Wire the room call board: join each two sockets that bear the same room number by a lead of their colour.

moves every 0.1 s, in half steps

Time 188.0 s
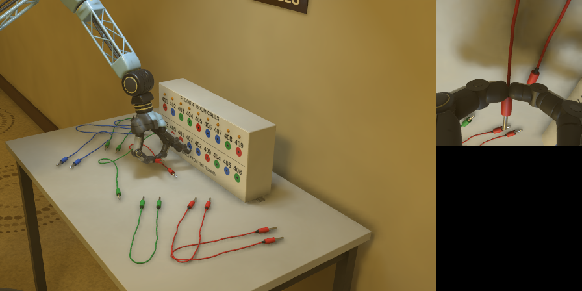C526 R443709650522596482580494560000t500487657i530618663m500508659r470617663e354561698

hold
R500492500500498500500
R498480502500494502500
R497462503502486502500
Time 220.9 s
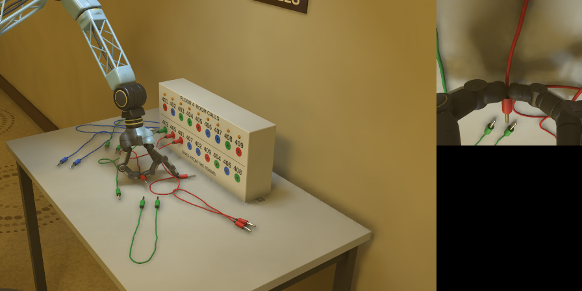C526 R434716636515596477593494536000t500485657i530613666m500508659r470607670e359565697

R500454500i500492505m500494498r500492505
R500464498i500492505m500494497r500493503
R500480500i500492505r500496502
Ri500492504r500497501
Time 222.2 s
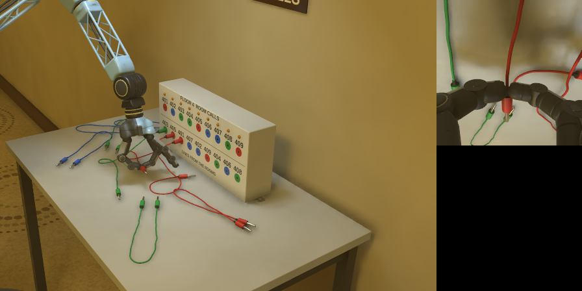C526 R434709636515596476593494536001t500485657i530610668m500509660r470608669e355561697

Ri500508494r500509494
Ri500508494r500508494
hold
hold
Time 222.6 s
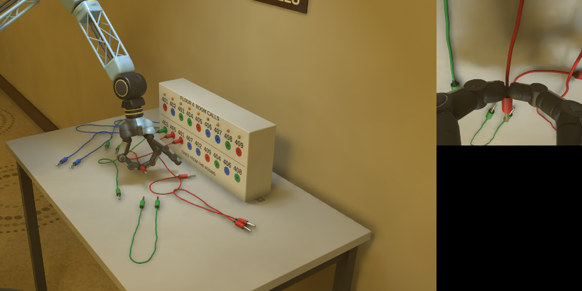C526 R434709636515596476593494536001t500485657i530620661m500509660r470617663e355561697

R498494502500498500500
R497486505500492500500
R496472509500484500500
R495460515502478500500
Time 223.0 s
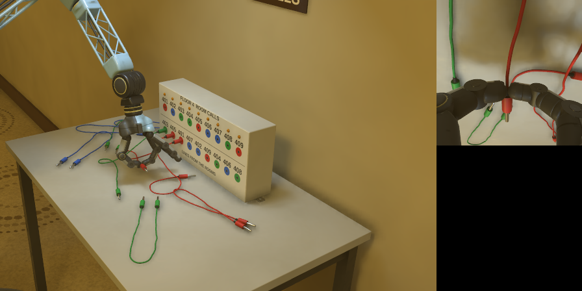C526 R433706637516596477591494541001t500485657i530621661m500509660r470618662e354558696

R491448525502468502500e480424468
R487442534502458502500
R483440541503450503500
R480442548503444503500
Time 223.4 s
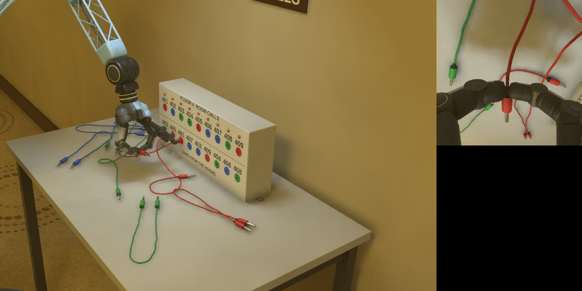C526 R431695643521596484577494564001t500485657i530621661m500509660r470618662e349541689

R477452552503442503500
R475460553503442503500
R473468553503442503500
R474470555503440503500
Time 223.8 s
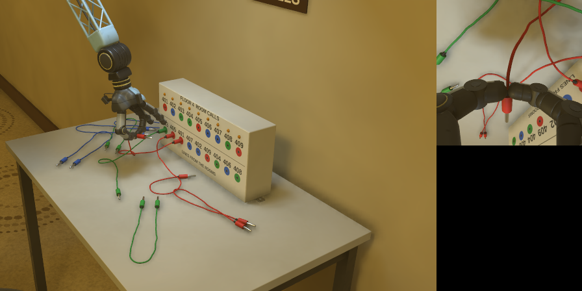C526 R427687652524597493550494586001t500485657i530621661m500509660r470618662e346526677

R474472555503440503500e499446441
R474472555501442506500e497454449
R474474555501442506500e496464458
R476476557501442506500e494470464
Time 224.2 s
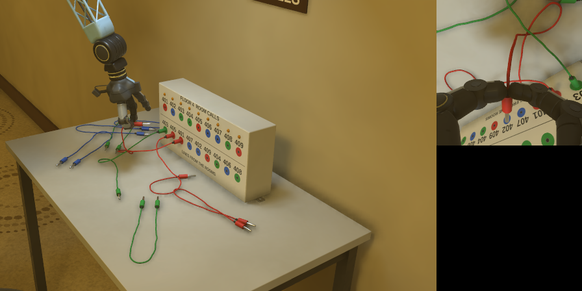C526 R421681665521598505506494600001t500485657i530621661m500509660r470618662e345516667

R480482556501442504500
R485486559501442504500
R495494557499444504500
R502502553499448504500
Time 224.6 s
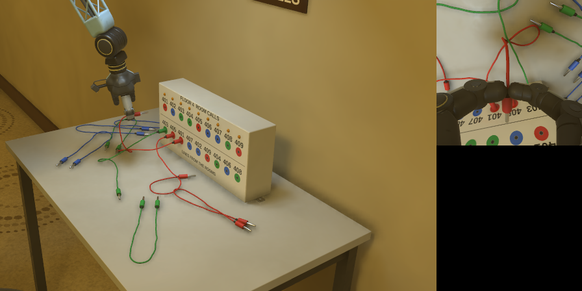C526 R418678677515598512466494594000t500485657i530621661m500509660r470618662e344514663

R506512546501458504500
R510516535501468504500
R511514522500478502500
R509510514500486502500
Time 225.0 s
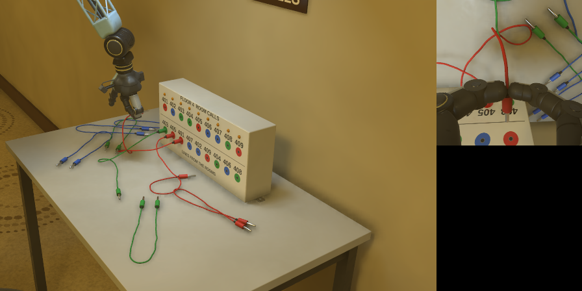C526 R419681684510598514444494583000t500485657i530621661m500509660r470618662e349517665

R504504507
hold
hold
hold
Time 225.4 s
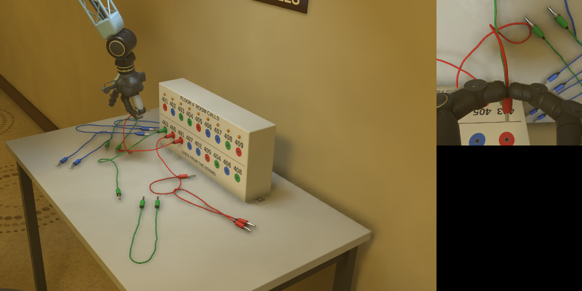C526 R420681685509598515442493581000t500485657i530621661m500509660r470618662e350518665

R510500506
R520500514
R535500527
R545500535
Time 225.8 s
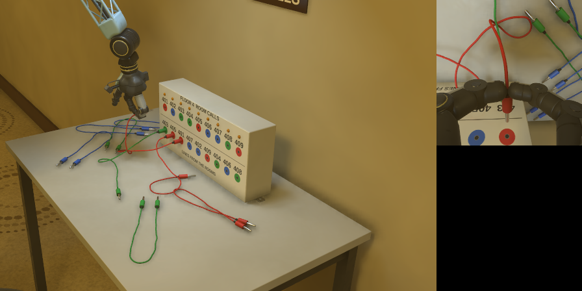C526 R422681687509598515442493581000t500485657i530621661m500509660r470618662e351520667

R547498534
R539500528e513522520
R528498522500500500500e511516512
R520498516e508512508
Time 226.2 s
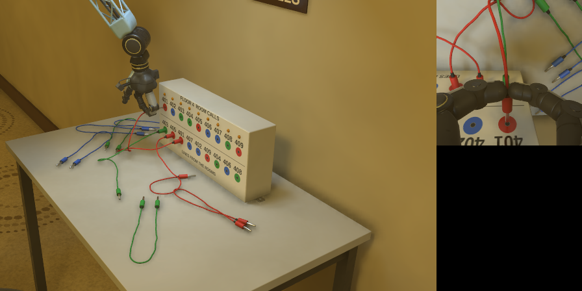C526 R431681694508599515442493581000t500485657i530621661m500509660r470618662e353524672

R517498512e505510505
R517498512502500498500e505508505
R517500512e505508505
R517500512502500498500e505506505
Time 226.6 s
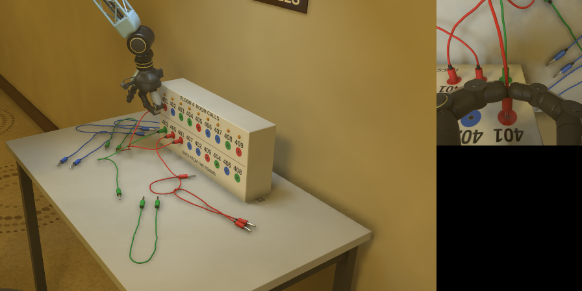C526 R435681697509598515442493581001t500485657i530621661m500509660r470618662e354526673

R518498514502500498500i500506495r500504497e505506503
R520498516502500498500e505506503
R520496516503500497500r500504497
R524496517503500495500r500504497
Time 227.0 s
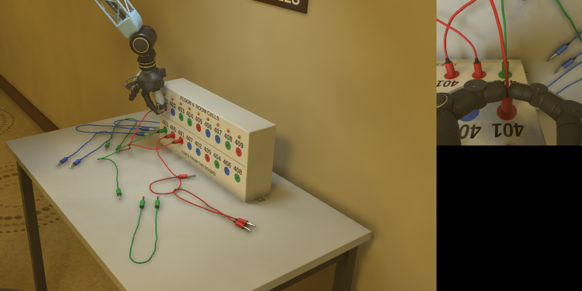C526 R437681699510598515442493581001t500485658i530625657m500509660r470622659e355528674

R522496517r500504497
R520496516
R520496514
R519496512
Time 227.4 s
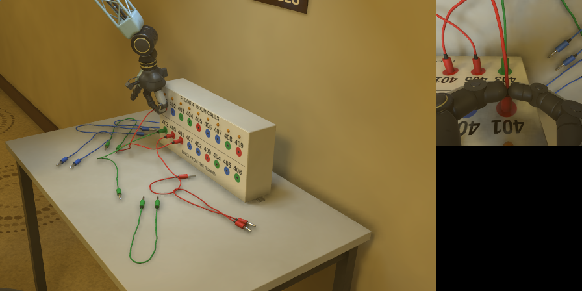C526 R438681700511598516442493581001t500484658i530626656m500509660r470626656e355529674

R507496505
R498496498r500502498
R497496497
R497496497
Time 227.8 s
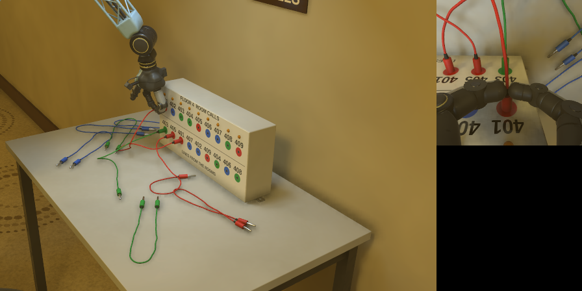C526 R438681700512598517442493581001t500484658i530626656m500509660r470627655e355527673

Rm500494497r500502498
hold
hold
Rt500499500i500499501m500506500r500497503
Rt500495500m500511500
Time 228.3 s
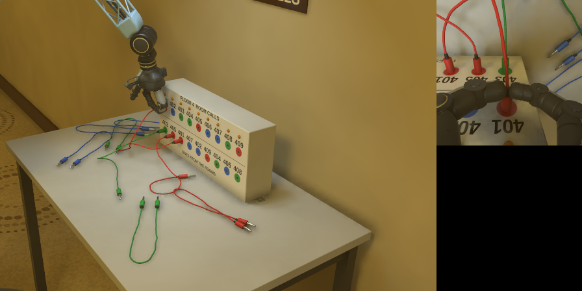C526 R438681700512598516442493581003t500484658i530626656m500511660r470627655e355527673

Rt500491500m500515499
Rt500492500m500510500
Rt500496500m500503500
hold
